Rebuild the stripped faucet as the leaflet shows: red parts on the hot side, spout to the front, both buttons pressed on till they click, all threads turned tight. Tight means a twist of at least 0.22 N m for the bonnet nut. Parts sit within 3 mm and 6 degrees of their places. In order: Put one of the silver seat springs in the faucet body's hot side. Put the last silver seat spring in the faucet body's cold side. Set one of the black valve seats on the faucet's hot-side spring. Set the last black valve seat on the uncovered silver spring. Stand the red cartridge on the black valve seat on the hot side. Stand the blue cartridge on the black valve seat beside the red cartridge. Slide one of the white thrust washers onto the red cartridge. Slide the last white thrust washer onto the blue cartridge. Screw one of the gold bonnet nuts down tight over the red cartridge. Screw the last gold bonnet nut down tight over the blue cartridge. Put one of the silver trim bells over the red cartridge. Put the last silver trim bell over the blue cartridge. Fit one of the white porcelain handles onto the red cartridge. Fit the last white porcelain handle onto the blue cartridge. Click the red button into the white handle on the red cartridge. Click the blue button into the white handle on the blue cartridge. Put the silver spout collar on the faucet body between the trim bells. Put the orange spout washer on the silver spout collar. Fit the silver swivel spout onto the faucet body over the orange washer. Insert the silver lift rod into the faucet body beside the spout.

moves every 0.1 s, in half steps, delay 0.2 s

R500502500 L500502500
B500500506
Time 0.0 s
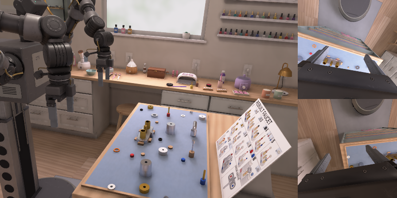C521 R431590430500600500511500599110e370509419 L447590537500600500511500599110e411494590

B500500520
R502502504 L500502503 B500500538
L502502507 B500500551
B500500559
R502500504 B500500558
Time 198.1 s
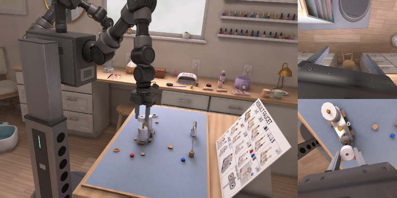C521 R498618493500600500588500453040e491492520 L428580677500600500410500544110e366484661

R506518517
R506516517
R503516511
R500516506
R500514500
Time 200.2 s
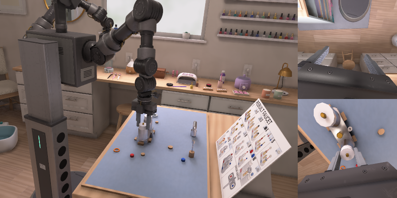C521 R500630497500600500588500453040e498501516 L428580677500600500410500544110e366484661

hold
R500498500
R500480500
R499462501
R499452501
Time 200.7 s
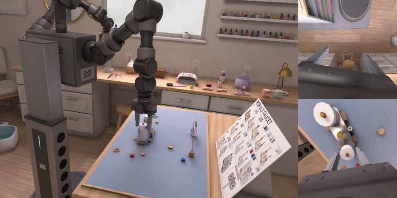C521 R500628497500600500588500453051e497500516 L428580677500600500410500544110e366484661

R499456501
R500474500
R500494500
hold
hold
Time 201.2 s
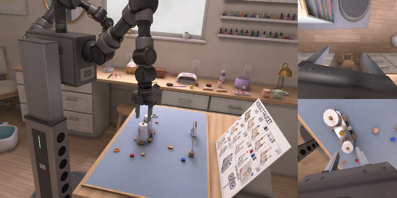C521 R499619497500600500588500453051e493493521 L427580677500600500410500544110e366484661

hold
hold
B496500496
B483500486
B468501472
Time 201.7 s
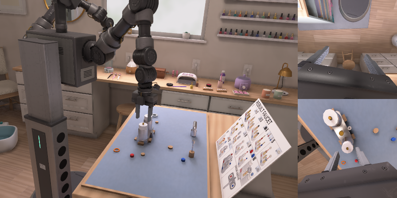C521 R499619496500600499588500453051e492493520 L428580677500600500410500544110e366484660

R494504486 B457501462
L494494480 B454502460
B457501464
B471501476
B487500490
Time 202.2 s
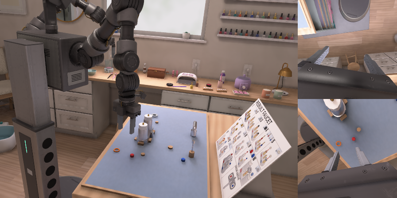C521 R476620460500600500581500442051e473493487 L429579647500600501417500555110e367485642

R508498518 L507510522
R509500514
hold
hold
hold
